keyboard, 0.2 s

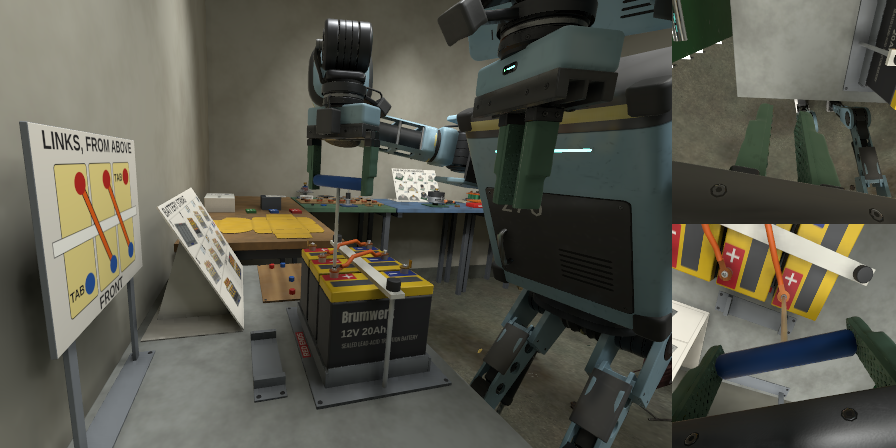R 7 34 517, 0 100 0, 78 0 -63, 99. L 169 19 293, 0 100 1, -11 -1 99, 20. Base. Camera 352, 1 19 98, 100 -5 0

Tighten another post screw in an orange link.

R> f1 x10
